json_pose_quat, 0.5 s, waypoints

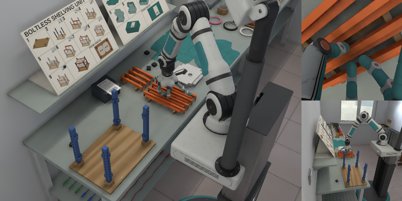R 476 -270 66, 0 -12 -99, -3 99 -12, 24, tips 0 -20 147, 112 -36 130, 12 16 147, -12 16 146, -113 -37 129. Base. Camera -269 981 1417, 40 -59 -70, -82 -57 1
{"arm": {"position": [0.476, -0.270, 0.066], "rotation": [0.001, -0.015, 0.998, -0.062], "gripper": 0.024, "thumb": [0.000, -0.020, 0.147], "index": [0.112, -0.036, 0.130], "middle": [0.012, 0.016, 0.147], "ring": [-0.012, 0.016, 0.146], "little": [-0.113, -0.037, 0.129]}, "base": [0.000, 0.000, 0.000]}

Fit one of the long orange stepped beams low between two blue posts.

{"arm": {"position": [0.476, -0.269, 0.044], "rotation": [0.000, -0.010, 0.998, -0.062], "thumb": [0.000, -0.020, 0.146], "index": [0.114, -0.037, 0.128], "middle": [0.012, 0.016, 0.146]}}
